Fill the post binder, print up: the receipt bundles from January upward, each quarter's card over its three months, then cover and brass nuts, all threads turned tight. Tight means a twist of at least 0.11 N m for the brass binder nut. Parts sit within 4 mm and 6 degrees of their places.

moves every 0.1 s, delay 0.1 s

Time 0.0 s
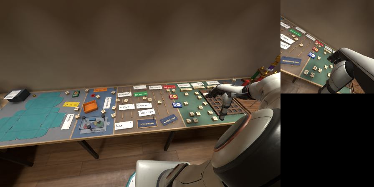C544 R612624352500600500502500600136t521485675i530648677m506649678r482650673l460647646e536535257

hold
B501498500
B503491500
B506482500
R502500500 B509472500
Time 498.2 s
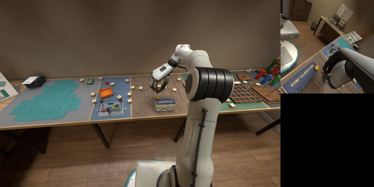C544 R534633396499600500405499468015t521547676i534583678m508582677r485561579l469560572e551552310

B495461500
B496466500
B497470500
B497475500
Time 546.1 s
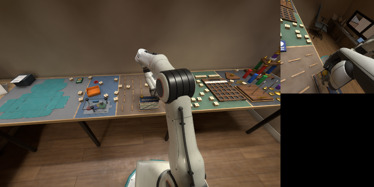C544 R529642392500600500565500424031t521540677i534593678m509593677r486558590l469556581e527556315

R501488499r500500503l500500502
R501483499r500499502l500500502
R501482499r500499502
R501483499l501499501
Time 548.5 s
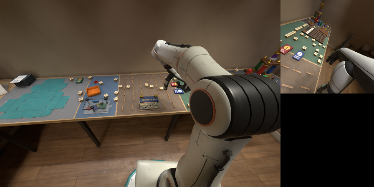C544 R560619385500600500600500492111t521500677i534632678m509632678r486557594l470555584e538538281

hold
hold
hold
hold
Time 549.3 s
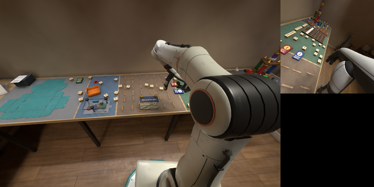C544 R560619385500600500600500492111t521500677i534632678m509632678r486557594l470555584e538538281

done
